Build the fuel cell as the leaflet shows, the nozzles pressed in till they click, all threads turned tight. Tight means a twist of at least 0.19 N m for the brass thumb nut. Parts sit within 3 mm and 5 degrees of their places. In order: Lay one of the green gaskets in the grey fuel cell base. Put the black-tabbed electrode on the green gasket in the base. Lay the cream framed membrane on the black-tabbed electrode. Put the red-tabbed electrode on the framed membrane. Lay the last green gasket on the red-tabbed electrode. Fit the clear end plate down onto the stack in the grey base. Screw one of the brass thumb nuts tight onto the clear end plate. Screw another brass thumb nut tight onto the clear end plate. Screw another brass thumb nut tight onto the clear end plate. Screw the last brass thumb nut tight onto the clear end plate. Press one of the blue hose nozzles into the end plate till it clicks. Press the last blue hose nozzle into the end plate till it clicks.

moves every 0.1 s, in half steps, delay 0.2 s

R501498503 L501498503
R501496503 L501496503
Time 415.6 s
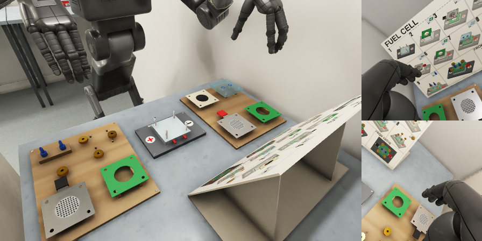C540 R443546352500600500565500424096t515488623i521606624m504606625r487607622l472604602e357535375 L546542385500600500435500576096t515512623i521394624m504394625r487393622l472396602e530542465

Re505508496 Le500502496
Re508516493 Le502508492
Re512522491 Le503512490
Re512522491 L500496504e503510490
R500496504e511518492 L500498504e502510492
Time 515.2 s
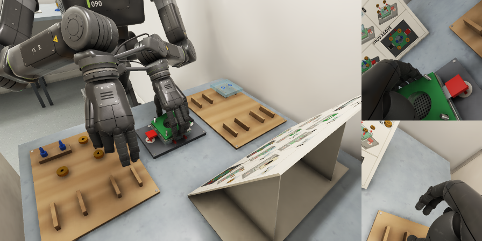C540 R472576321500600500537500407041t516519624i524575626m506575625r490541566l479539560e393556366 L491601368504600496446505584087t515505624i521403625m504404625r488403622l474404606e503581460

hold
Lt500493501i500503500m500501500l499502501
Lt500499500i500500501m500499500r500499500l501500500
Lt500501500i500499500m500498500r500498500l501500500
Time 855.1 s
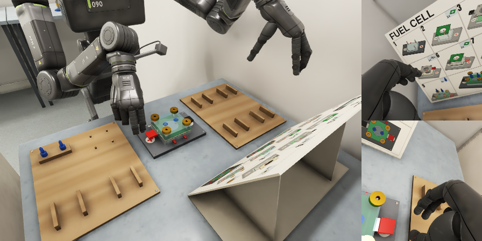C540 R472590356501600498525498403024t515528624i524566626m506567625r490540566l478539560e402586399 L558552373500600500420500560096t515512623i521394624m504394625r487393622l472395602e538543456

hold
hold
R474498499498504499500
R449498497498510499500
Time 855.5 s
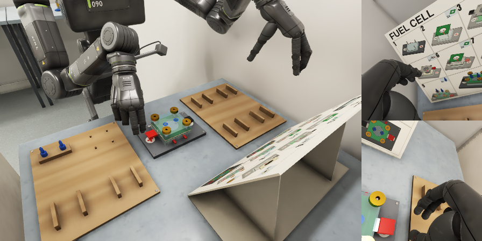C540 R472590355500600498525498403024t515528624i524566626m506567625r490540566l478539560e402586401 L558552373500600500420500560096t515512623i521394624m504394625r487393622l472395602e538543456

R421502492497516501500
R404502488497518501500
R394504486496520499500
R392502488496520499500
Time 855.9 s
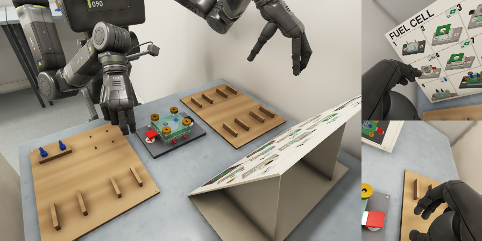C540 R463590355500600497519497402024t515528624i524566626m506567625r490540566l478539560e397588402 L559552373500600500420500560096t515512623i521394624m504394625r487393622l472395602e538543456

R392504488497522501500
R392506488497522501500
R395512487496520499500
R400514488496520499500
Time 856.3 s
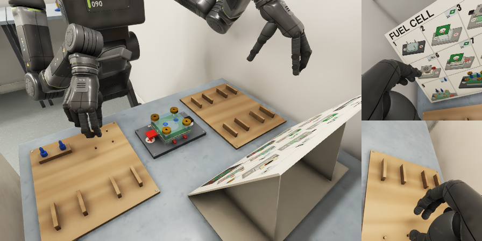C540 R442591352500600494505494400024t515528624i524566626m506567625r490540566l478539560e382591405 L558552373500600500420500560096t515512623i521394624m504394625r487393622l472395602e538543456

R419514491497516501500
R441512494499512502500
R469508499499506502500
hold
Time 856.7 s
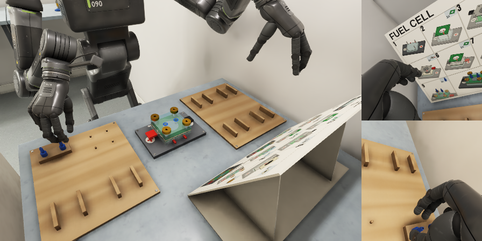C540 R423594349500600492492492401024t515528624i524566626m506567625r490540566l478539560e368592411 L558551373500600500420500560096t515512623i521394624m504394625r487393622l472395602e538543456

R499498502
hold
hold
R501514503
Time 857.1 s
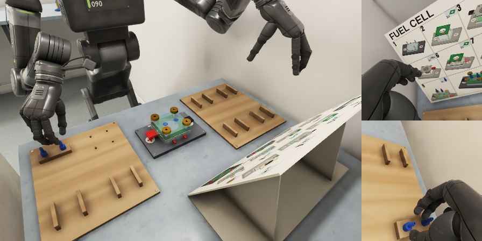C540 R419595349499600491489491401024t515528624i524566626m506567625r490540566l478539560e365592412 L558552373500600500420500560096t515512623i521394624m504394625r487393622l472395602e538543456

R501530503e487502513
R501538503e484502516
R500534500e488502514
R500520500
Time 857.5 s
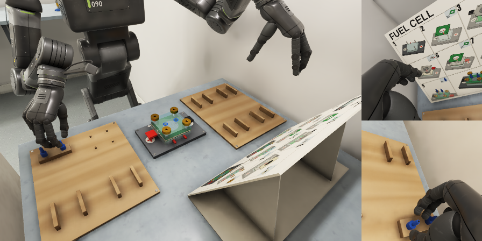C540 R419599349499600491489491401024t515528624i524566626m506567625r490540566l478539560e364592414 L558552373500600500420500560096t515512623i521394624m504394625r487393622l472395602e538543456

R500508500
hold
R499498502
hold
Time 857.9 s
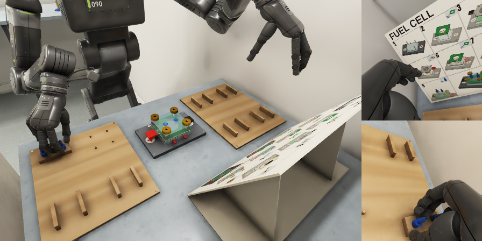C540 R419603348499600491489491401024t515528624i524566626m506567625r490540566l478539560e363593416 L558552373500600500420500560096t515512623i521394624m504394625r487393622l472395602e538543456

Rt500505500i500494500m500496500
hold
Rt500505500i500494500m500496500
Rt500504500i500494500m500496500
Rt500504500i500494500m500496500
Rt500504500i500494499m500496500
